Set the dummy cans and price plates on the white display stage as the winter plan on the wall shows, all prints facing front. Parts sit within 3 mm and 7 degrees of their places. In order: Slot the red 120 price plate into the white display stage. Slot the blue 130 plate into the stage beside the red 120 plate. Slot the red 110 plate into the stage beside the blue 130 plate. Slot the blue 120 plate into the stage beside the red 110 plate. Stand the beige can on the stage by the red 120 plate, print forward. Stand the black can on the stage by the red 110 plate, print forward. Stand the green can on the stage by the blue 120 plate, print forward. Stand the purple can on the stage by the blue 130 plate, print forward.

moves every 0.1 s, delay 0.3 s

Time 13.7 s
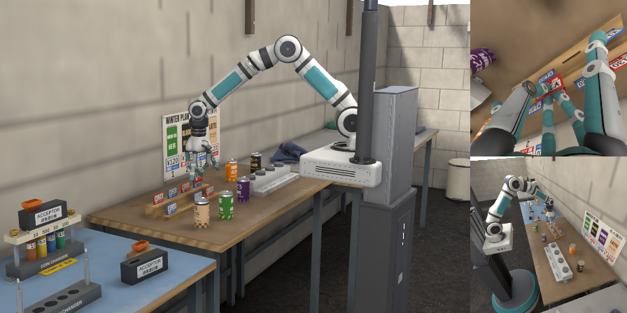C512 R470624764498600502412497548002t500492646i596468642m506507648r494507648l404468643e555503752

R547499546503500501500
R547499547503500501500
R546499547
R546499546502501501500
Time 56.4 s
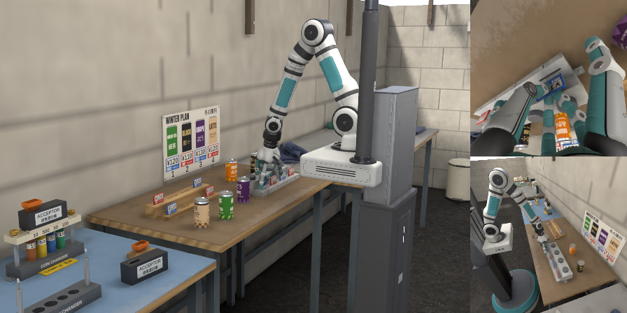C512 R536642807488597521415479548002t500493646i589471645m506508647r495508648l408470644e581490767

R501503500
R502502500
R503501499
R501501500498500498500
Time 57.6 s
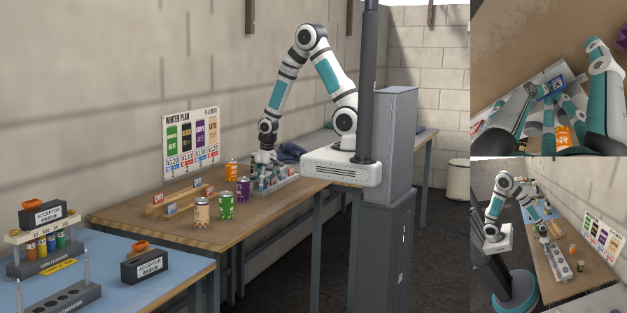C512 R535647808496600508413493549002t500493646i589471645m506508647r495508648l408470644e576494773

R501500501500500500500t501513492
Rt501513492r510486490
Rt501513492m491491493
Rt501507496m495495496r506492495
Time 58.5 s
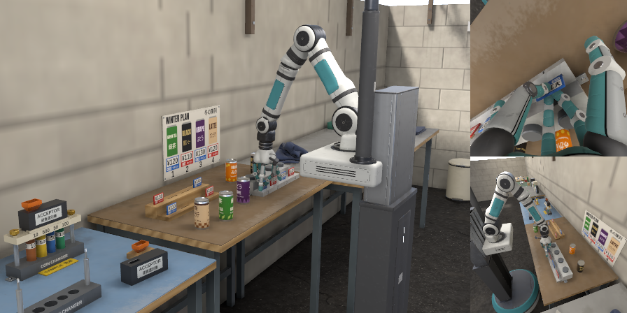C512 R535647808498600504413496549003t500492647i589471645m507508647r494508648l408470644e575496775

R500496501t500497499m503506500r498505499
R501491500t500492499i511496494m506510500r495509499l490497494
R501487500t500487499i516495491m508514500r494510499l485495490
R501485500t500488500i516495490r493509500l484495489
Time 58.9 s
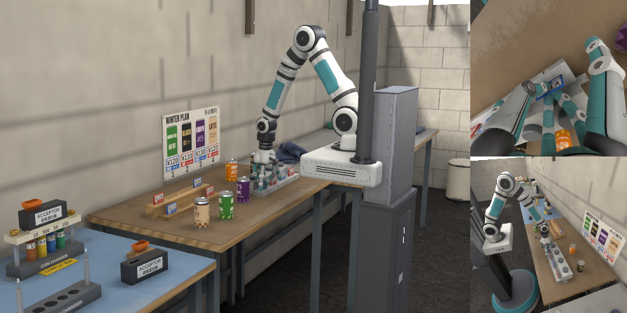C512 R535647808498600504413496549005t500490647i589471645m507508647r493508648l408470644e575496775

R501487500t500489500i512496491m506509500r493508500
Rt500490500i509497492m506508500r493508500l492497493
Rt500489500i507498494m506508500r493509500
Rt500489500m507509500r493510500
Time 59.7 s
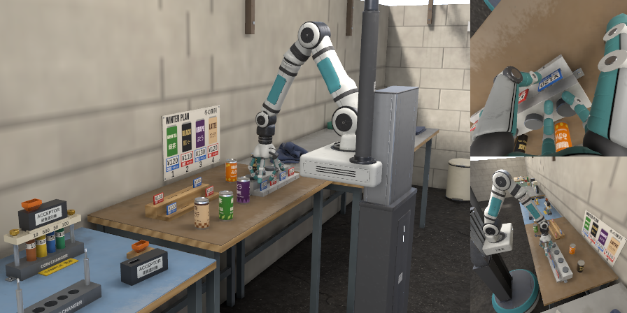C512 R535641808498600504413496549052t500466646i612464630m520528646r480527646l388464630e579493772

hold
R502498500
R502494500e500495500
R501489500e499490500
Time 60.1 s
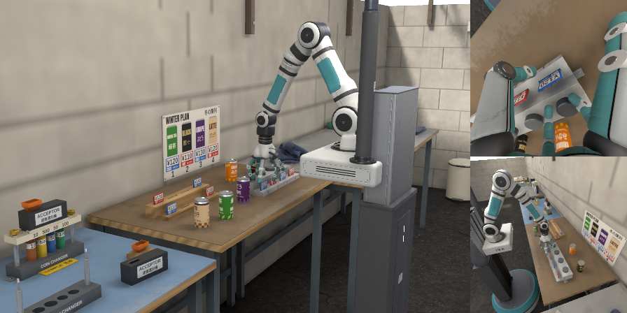C512 R535641808498600504413496549076t500454646i613463629m527538646r473537646l388464629e579493772

R501484500e499485501
R501480500e500481500
R501475500e502478498
R501475500e502478498
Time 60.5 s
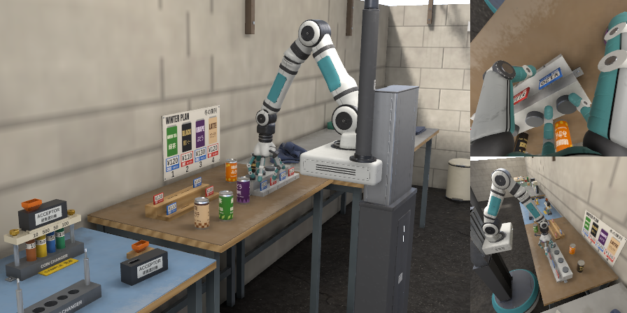C512 R535639808498600504413496549078t500454646i613463629m528538646r472538646l387464629e579490771

R501476500e501479499
R501478500e500479500
R501479500e500479500
R501479500e500480500
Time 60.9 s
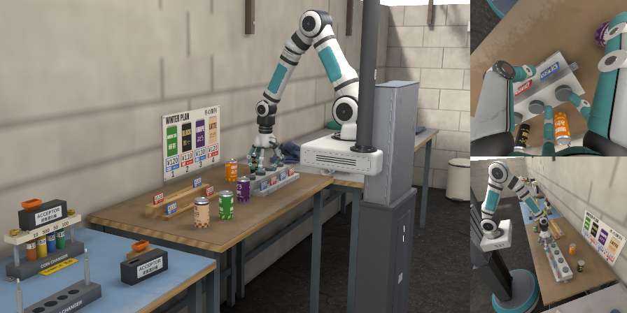C512 R535629808498600504413496549078t500454646i613463629m528538646r472538646l387464629e580481771

R501480500e500480500
R502481500e499481501
R502480500e499480501
R501478500e500479500
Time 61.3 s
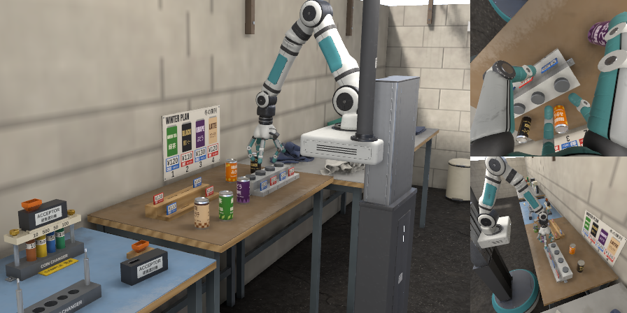C512 R535619808498600504413496549078t500454646i613463629m528538646r472538646l387464629e580472771

R501478500e500479500
R501478500e500479500
R502479500e500479500
R502479500e500480500
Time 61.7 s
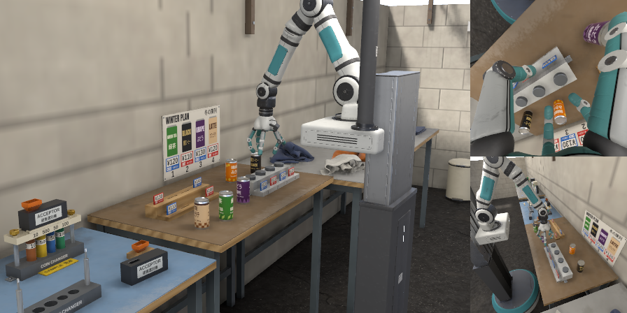C512 R535610808498600504413496549078t500454646i613463629m528538646r472538646l387464629e580463771

R502480500e499480500
R501479500e499480500
R501479500e499480500
R501482500e498481502
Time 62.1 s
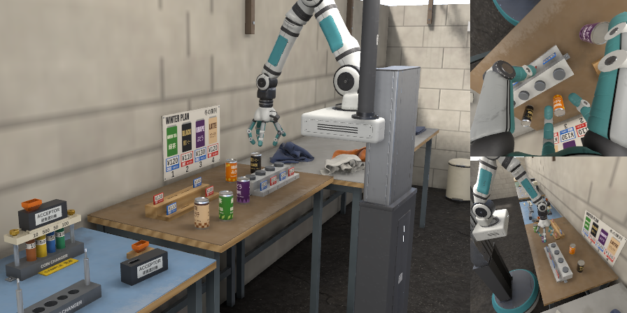C512 R535601808498600504413496549078t500454646i613463629m528538646r472538646l387464629e580454771

R502487500e496484503
R502492500e497491502
hold
hold
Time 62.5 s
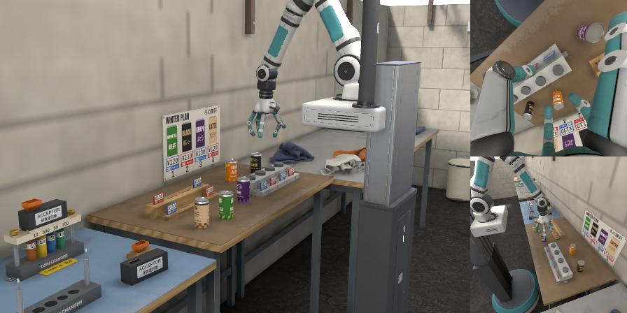C512 R535593808498600504413496549078t500454646i613463629m528538646r472538646l387464629e580445771

R496500497500498501500
R491502494501495501500
R483504489502491502500
R474506483503486504500
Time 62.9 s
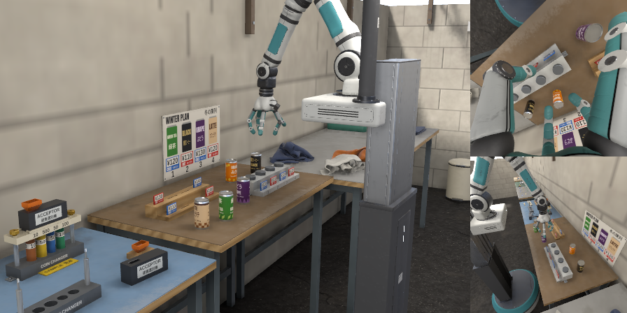C512 R535591808498600504413496549078t500454646i613463629m528538646r472538646l387464629e579443772

R466509475504482506500
R460511468504479507500
R458511462504477507500
R459511458504476508500
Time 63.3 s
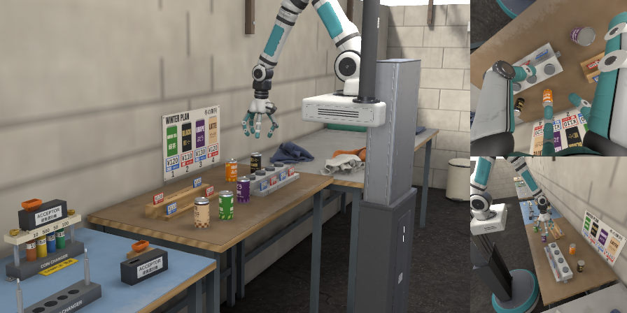C512 R527593804494600506407492537078t500454646i613463629m528538646r472538646l387464629e575444770

R461511453504476508500
R464510451504476508500
R468509448504476508500
R471509446504477508500
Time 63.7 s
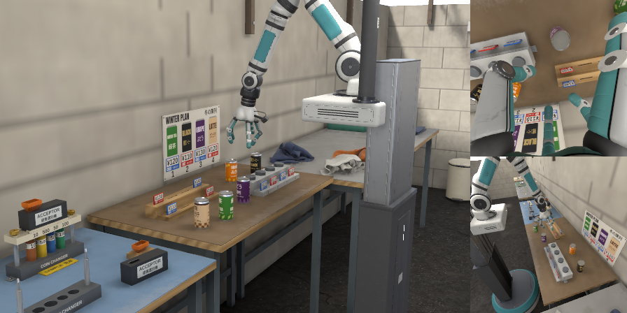C512 R508599788482598509402481503078t500454646i613463629m528538646r472538646l387464629e565448764

R474509443503477509500
R477509439504477509500
R481509435505476509500
R484509434506476510500
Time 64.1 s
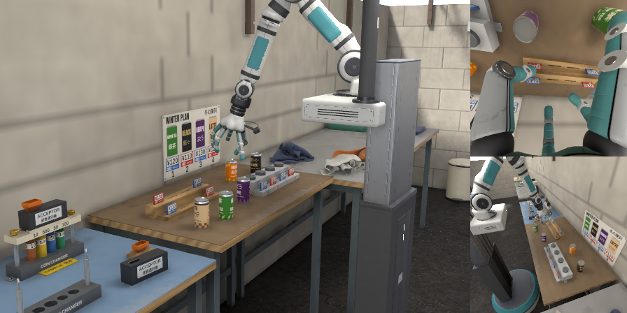C512 R492603765468595506410472467078t500454646i613463629m528538646r472538646l387464629e556452754

R488509435508476510500
R492509436511475510500
R497509440514476510500
R503509447517477510500
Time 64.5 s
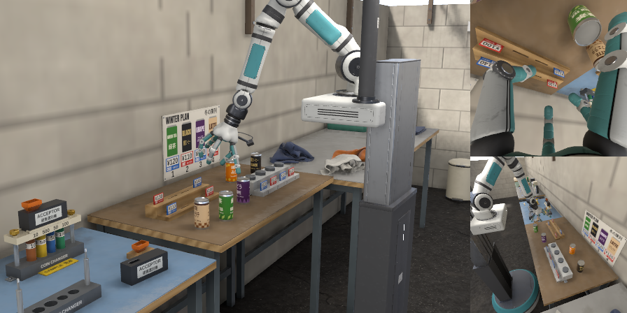C512 R483608738455589499432465436078t500454646i613464629m528538646r472538646l387464629e550458741

R507511456519480508500
R509514465519484506500
R508516476516487505500
R506517485512490503500
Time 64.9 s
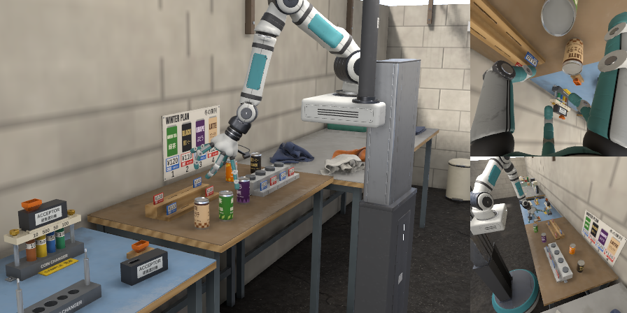C512 R480612711443582499465475410078t500454646i613464629m528538646r472538646l387464629e547464723

R501516492507495502500
R499514497504498501500
R498510500
R499506501
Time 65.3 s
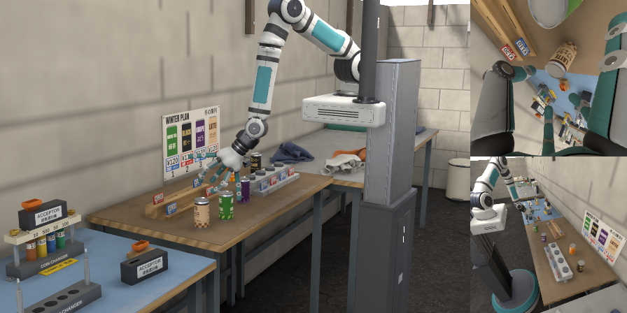C512 R483619700437577507486497401078t500454646i613464629m528538646r472538646l387464629e547473709

R500502501
R501500500
hold
hold
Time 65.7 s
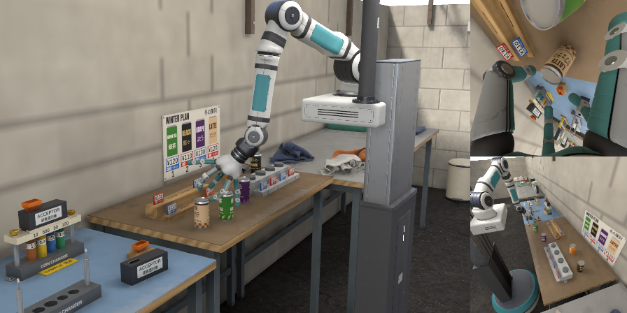C512 R482625699436576508487500401078t500454646i613464629m528538646r472538646l387464629e544478707

R499503501
R496508502
R492516503
R490522503
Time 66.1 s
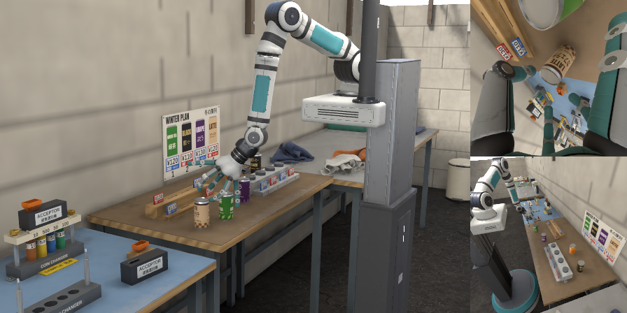C512 R482625699436576508487500401078t500454646i613464629m528538646r472538646l387464629e544478706

R491524503
R493522503
R497516502
R499510501
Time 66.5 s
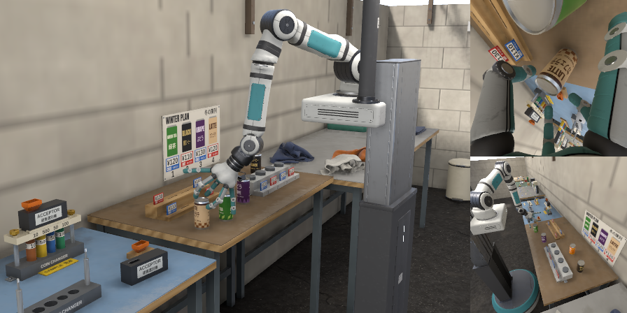C512 R478633700436576508487500401078t500454646i613464629m528538646r472538646l387464629e541485706

R500504501
hold
hold
Rt500501500m499499500r501499500
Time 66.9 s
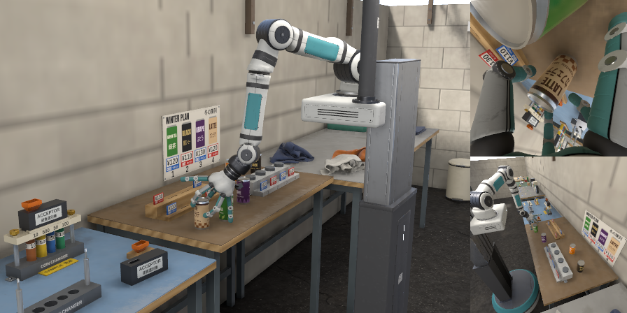C512 R476640700436576508487500401078t500454646i613464629m528538646r472538646l387464629e537493706

Rt500504500m497496500r503496500
hold
Rt500504500m497496500
Rt500504500m498496500r503497500
Rt500504500m498496500r503497500
Rt500504500m498496500r502497500
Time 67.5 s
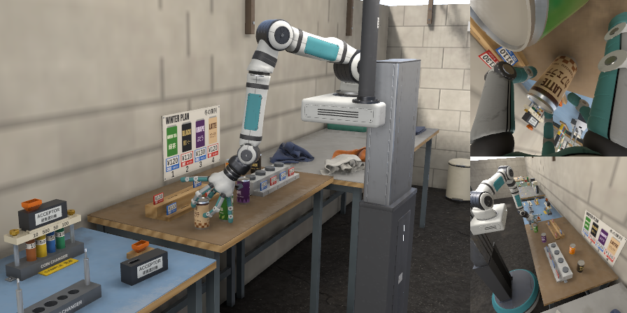C512 R476640700436576508487500401071t500457646i613464629m526536646r474535646l387464629e537493706

Rt500504500m497497500r502496500
Rt500504500m497497500r502496500
Rt500504500m497497500r502497500
Rt500504500m498497500r503497500
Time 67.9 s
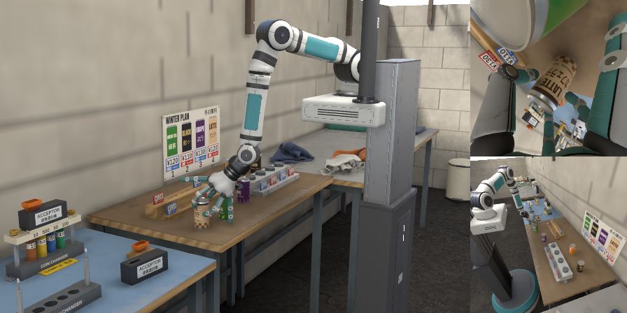C512 R476640700436576508487500401062t500461646i613464629m523531646r477532646l387464629e537493706

Rt500504500m498496500r503497500
Rt500499500m501500500r503497500
Rt500502499m499498499r501499499
Rt500507497i497501503m496495498r503496498l503501503
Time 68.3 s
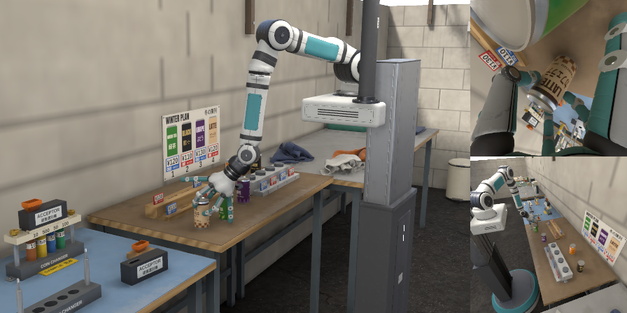C512 R476640700436576508487500401054t500466646i613464629m520528646r479528646l387464629e537493706

Rt500513495i494502505m493492496r505493496l506502505
R501498500t500514495i494502505m493491496r505491496
R501495500i494502505l506502505
R501490501t500512496i494502505m495490497l506502505
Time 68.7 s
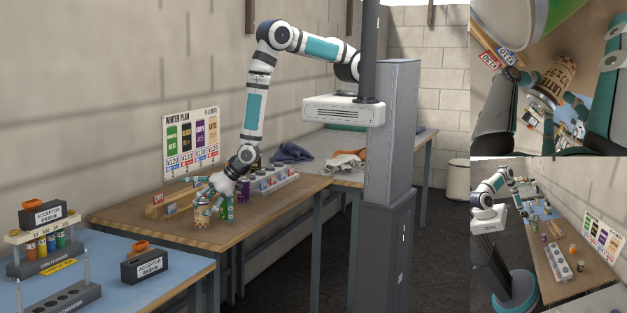C512 R476640700436576508487500401052t500466646i612464630m520527646r481527646l388464630e537493706

R502481502i494502505l506502505
R502471503i494502504m495490496l506502504
R504460506t500512495i494502504l506502504
R505453509500501500500i494502504l506502504
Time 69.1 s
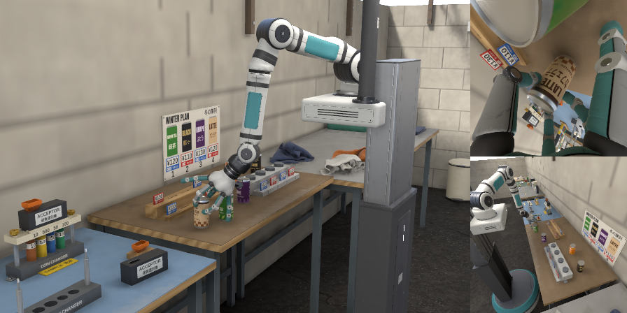C512 R476638700436576508487500401050t500468646i605466636m519527646r481527646l395466636e538491707

R508453516500503500500i493502504l507502504
R512457524500504500500
R516466534500505500500
R520476542500506500500i497501501m496490496l503501501
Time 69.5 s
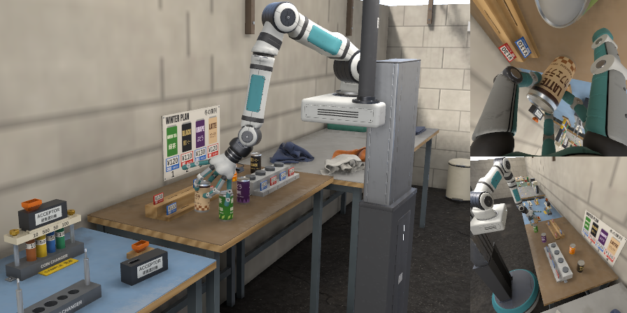C512 R477622703436576508487500401049t500467646i598468641m519527646r481527645l402468641e543476711

R523487549500508500500
R525494554500509500500i497501501l503501501
R527498557501509500500
R528499558501509500500
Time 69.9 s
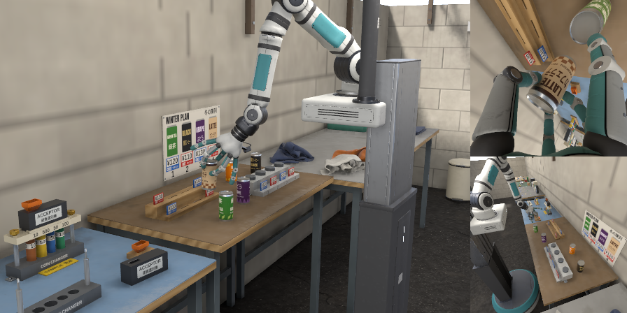C512 R483607717437577513480500402049t500467646i593470644m519527646r481527645l407470644e550462720

R528499558500509500500
R528500558500509500500
R528500558501509501500r503491497
R527499558501509501500
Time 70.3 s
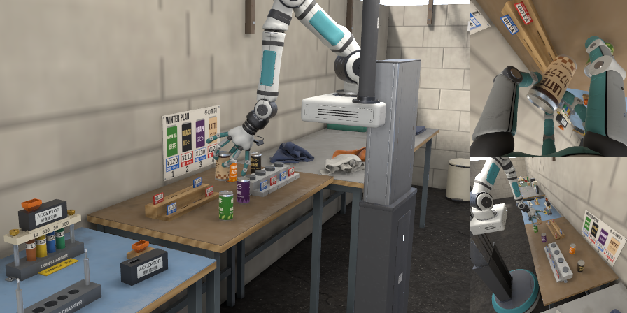C512 R494606742439577521467500406049t500467646i590471645m520527646r481527645l410471645e551458732

R527499558500509500500
R528499558500509500500
R528499558501509500500
R528499558501509500500
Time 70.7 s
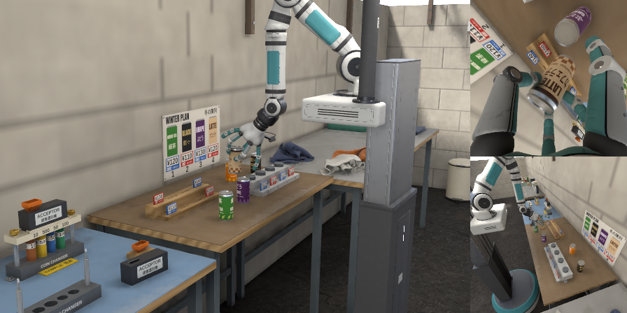C512 R506606768442576529455500411049t500467646i590471645m520527646r481526645l410471645e551457749

R527499557500509500500
R528499557500510500500
R528499558501510500500
R528499558501509500500
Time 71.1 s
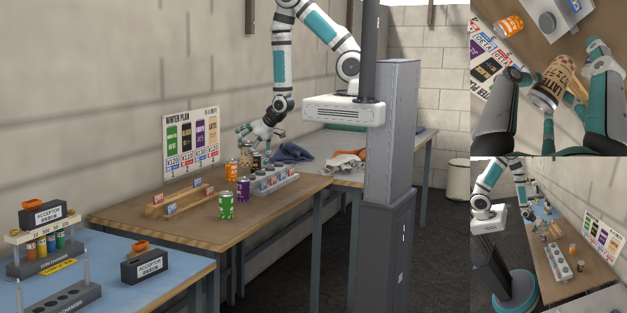C512 R518606794447576536444500417049t500467646i590471645m520527646r481526645l410471645e556456769

R527499558500509500500
R527499558500509500500
R527499557501509499500
R528499557501509499500
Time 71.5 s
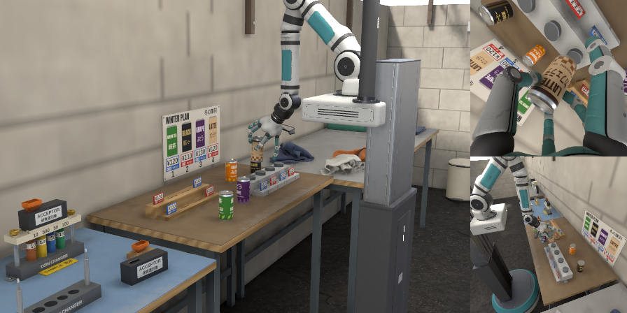C512 R530606819452576543433500426049t500467646i590471645m520527646r481526645l410471645e567457786

R527500557500509500500
R526501556500509500500
R525506552500508500500
R522511546501507500500
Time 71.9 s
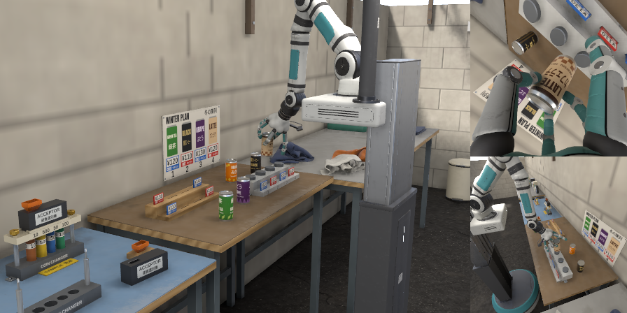C512 R542606845459577549424500435049t500467646i590471645m520526646r481526645l410471645e578458798

R518516536501506500500
R513518526500505500500
R508518516500503500500m497489496r503492498
R504515508501502500500
